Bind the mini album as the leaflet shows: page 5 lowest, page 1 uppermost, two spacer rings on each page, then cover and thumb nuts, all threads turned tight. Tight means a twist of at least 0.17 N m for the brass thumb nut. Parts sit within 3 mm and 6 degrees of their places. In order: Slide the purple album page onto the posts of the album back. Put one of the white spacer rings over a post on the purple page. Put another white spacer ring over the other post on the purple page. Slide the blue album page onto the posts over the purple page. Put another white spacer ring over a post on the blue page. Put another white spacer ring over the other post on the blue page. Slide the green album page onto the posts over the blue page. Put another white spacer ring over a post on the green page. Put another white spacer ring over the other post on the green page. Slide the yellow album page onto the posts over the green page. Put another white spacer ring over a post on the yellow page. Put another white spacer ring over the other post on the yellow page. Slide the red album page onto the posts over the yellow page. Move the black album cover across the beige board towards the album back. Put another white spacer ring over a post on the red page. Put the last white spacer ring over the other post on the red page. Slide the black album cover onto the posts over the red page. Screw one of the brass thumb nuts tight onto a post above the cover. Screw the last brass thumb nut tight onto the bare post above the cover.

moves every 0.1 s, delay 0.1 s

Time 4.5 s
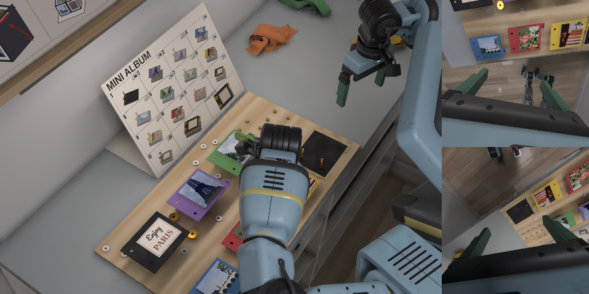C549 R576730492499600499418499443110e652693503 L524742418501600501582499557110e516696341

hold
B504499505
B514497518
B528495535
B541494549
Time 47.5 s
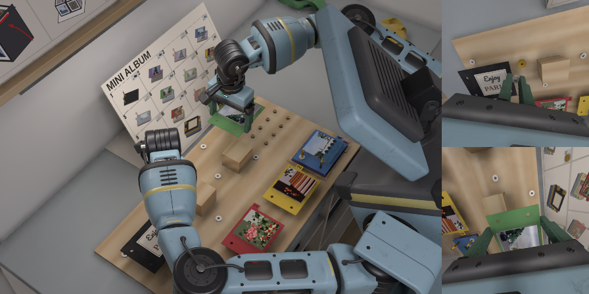C549 R502774511500600500418500557099e576715533 L468778448499600500588501548014e487731373

R500503511 L557501524500519499500e499497519
R500503507 L556500524500518499500e500494523
R500503504 L556500524500518499500
R500502503 L556500524501518499500
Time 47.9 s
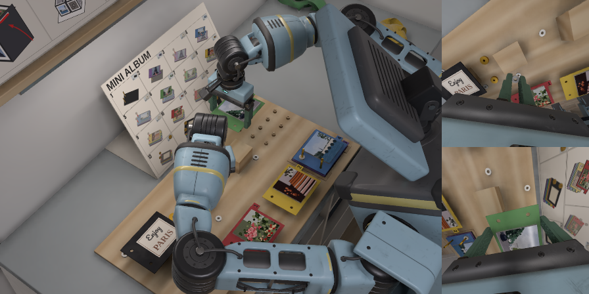C549 R502775515499600500418500557099e577716535 L493778459500600500598500522014e487730382

R501504502 L556501524500518499500
L555499524500518500500e506495540
L556500524500518500500e509495543
L556500524500518500500e512497545
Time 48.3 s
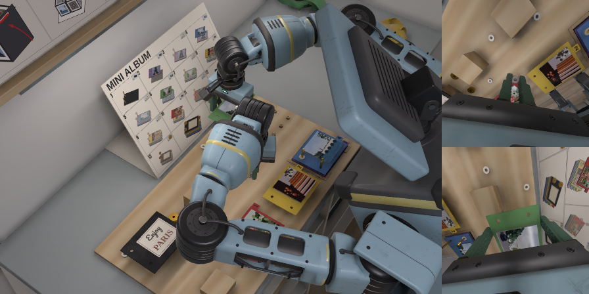C549 R502777516500600500418500557099e577717536 L517778470500600500600500494014e488729397

L556499524501518499500e516496546
L555500524500518499500
L555500524500518500500
L554501523500518500500
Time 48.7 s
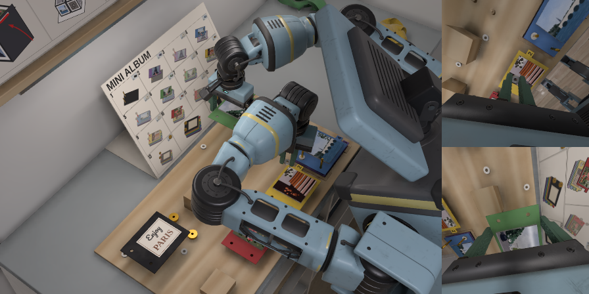C549 R502777516500600500418500557099e577717536 L542778482500600500594500467014e494728418

L548502520500516500500
L540504516501513500500
L527504511501509499500
L515504507500505499500
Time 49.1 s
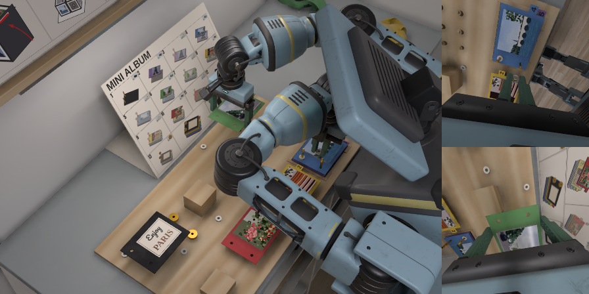C549 R502777516500600500418500557099e577717536 L561779490500600500584500446014e505728436

L506504503500502500500e505498505
L502504501
hold
hold
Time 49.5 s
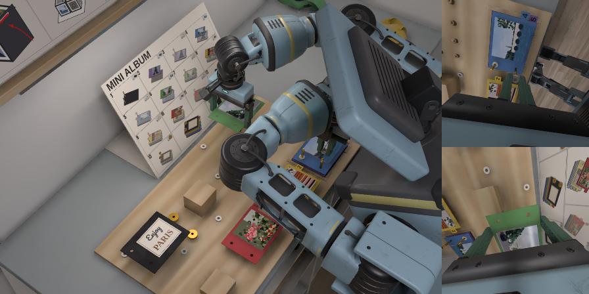C549 R502777516499600500418500557099e577717536 L564781492500600500583500444014e508728440

L500500500
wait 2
L500507499
L499515498500501500500
L499516498
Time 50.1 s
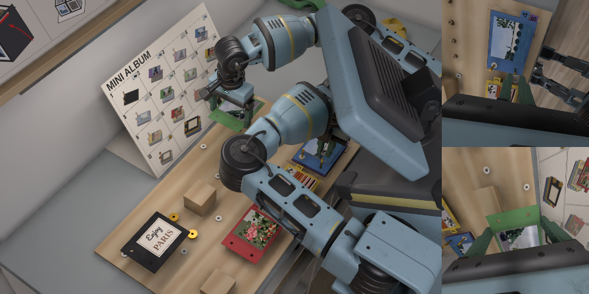C549 R502777516499600500418500557099e577717536 L564783491500600500583500444014e508729440

L500513499
L500515500
L500518500
L500519500
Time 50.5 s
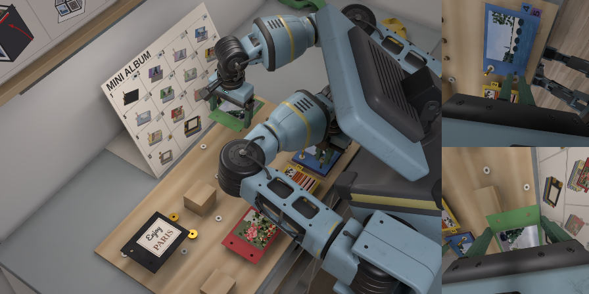C549 R502777516499600500418500557099e577717536 L564790491500600500582500443014e507733439

L500516500
L500511500
L500506500500500500513
hold
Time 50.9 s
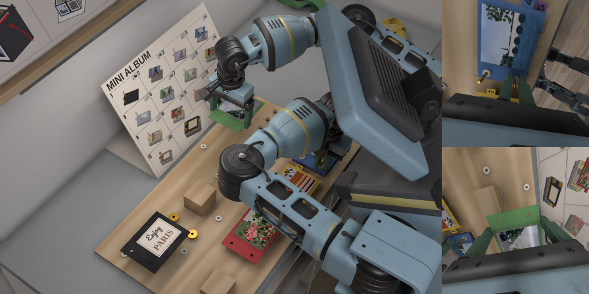C549 R502777516500600500418500557099e577717536 L564796491500600500582500443022e507737440

hold
hold
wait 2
L500491500
L500482500
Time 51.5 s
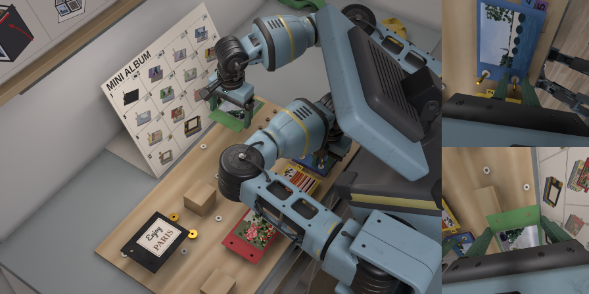C549 R502777516500600500418500557099e577717536 L564796491500600500582500443027e507737440

L500475500
L497474498e497484496
L486479493e489487487
R501500499 L472486486e481491476
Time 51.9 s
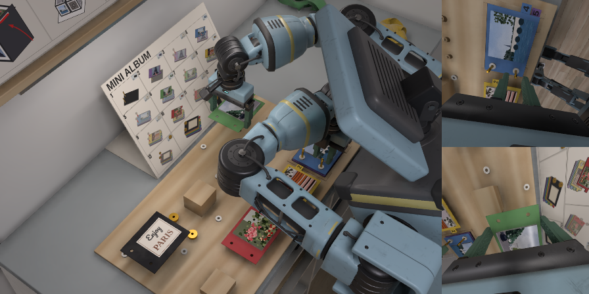C549 R502777516500600500418500557099e577717536 L563786490500600500582500443027e507732439

R508500497 L457493477
R518501494 L447497471
R535502490500500499500 L443500468
R550501487e532484525 L442499468
